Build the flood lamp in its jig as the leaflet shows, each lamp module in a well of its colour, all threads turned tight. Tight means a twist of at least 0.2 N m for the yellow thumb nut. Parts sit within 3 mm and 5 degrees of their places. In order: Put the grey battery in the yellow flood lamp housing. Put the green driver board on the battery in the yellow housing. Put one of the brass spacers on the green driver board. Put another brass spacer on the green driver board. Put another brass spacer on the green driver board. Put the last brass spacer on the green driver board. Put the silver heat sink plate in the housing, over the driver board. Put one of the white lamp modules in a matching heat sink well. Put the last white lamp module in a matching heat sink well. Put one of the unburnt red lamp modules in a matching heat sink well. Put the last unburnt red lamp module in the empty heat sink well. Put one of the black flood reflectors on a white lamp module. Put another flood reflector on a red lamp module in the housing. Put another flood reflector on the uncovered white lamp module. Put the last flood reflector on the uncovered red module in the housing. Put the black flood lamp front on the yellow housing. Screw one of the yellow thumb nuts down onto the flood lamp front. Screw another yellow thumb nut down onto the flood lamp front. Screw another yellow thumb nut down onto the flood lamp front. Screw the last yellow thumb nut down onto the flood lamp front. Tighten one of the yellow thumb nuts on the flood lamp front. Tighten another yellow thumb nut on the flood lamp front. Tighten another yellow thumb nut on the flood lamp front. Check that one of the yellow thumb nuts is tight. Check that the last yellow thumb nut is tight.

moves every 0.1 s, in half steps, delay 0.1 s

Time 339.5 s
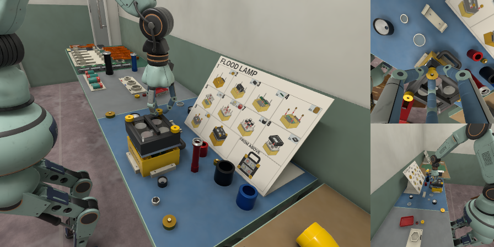C532 R485579396500600500566500425021t500482646i515509646m483509646e417462407

hold
R498498500500544500500
R498498500500586500500
R500498500500602500500
R500498500500598500500t500507497i490495495m509494495
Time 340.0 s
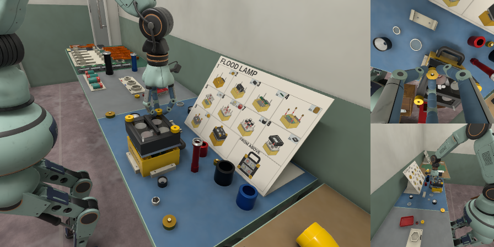C532 R485579396500600500531500405021t500482646i516509646m484509646e417462407

R500498500500560500500t500508496i489494494m511493494
R498498500500522500500t500509496i488494494
Rt500507497i490495495m509494495
Rt500506498i492496496m507495497
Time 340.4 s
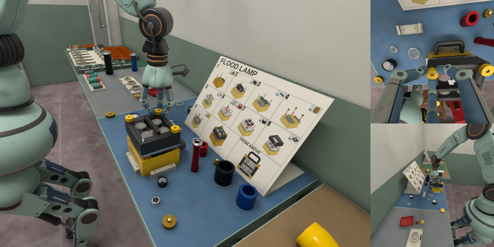C532 R485579395500600500494500400020t500482646i516508646m484509646e417462407

Rt500507497i490496495m508494496
Rt500508497i489495495m509493495
R500498500500508500500t500509496i488494494m510492494
R500498500500544500500
R500498500500582502500t500507497i490495495m509494495
R498498500500600502500t500506497i492496496m507495496
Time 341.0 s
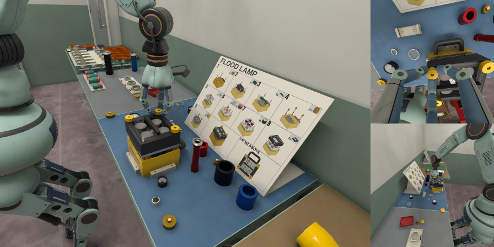C532 R485579395500600500481500402020t500482646i515509646m484509646e417462407

R498498500498596500500i491495496m508494496
R498498500498560500500t500508497i489495495m509493495
R500498502500522500500t500509496i488494494m510493494
hold
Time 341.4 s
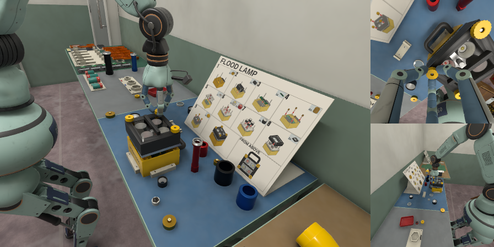C532 R485579395500600500426500432020t500482646i516508646m484509646e417462407

hold
R498498500500540500500t500506497i492496496m507495496
R498498500500580500500i491496496
R500498500500592500500t500507497i490495495m508494496
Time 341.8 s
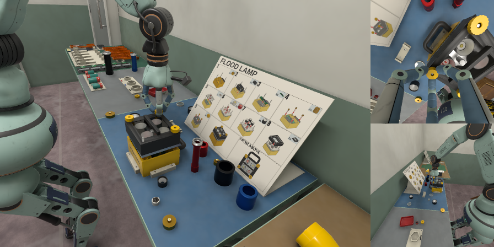C532 R485579395500600500418500443020t500482646i516509646m484509646e417462407

R500498500500588500500t500509496i488495494m509493495
R500498502500554500500i488494494m510493495
R500498502500518500500
Rt500508497i490495495m509494495
